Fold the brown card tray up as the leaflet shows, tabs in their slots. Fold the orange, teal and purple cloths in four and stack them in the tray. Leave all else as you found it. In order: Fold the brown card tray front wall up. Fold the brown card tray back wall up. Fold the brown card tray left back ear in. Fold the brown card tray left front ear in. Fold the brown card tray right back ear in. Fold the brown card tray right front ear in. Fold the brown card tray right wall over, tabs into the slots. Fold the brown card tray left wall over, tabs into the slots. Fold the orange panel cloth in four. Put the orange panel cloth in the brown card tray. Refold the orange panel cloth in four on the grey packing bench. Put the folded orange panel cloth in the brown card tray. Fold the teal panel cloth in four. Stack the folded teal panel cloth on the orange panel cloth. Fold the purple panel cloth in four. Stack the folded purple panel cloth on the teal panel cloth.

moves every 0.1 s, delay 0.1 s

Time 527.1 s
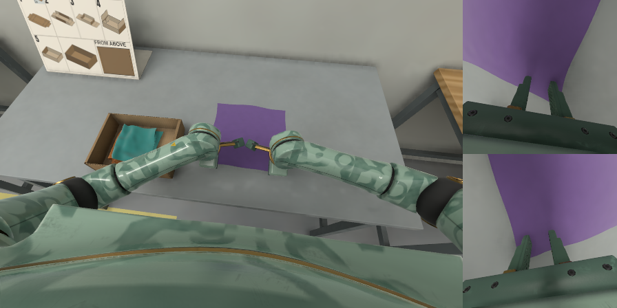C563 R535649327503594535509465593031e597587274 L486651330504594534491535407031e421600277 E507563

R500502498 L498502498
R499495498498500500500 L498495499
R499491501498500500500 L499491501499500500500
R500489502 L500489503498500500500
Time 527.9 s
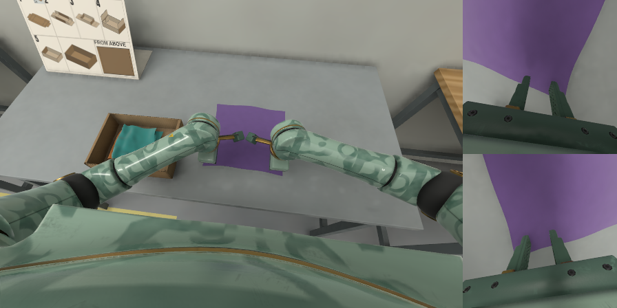C563 R536645328503596528509471595034e597585276 L486648331503596529491529405034e422599279 E507563

R507499517494501501500 L501499518493501501500
R507500518494500501500 L501499520493501501500
R507500518494500501500 L501499520494501500500
R507500517494501500500 L501500518494500500500
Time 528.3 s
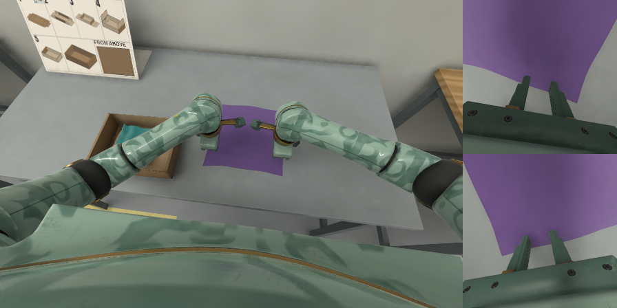C563 R538645335502598520511480597034e595582280 L486647339502598519489519402034e427596286 E507563

R506500515494501500500 L501501516494500501500
R506502514494500501500 L501502515494501501500
R505504514495500501500 L501504514494501501500
R505505513495501500500 L501505513494500501500
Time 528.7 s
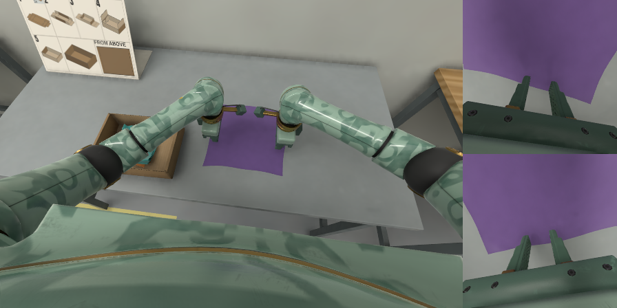C563 R541645342501600510512490599034e591579285 L487647347501600509488509401034e433592293 E507563

R504506513495501500500 L500506513494500501500
R504506512495500501500 L501506513494501500500
R503504507 L501504508
L500501502
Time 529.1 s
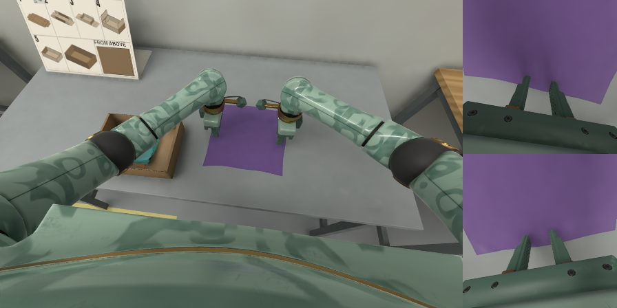C563 R543648348500600501512499599034e585578289 L487650353500600499487499401034e440588298 E507563

hold
hold
hold
hold
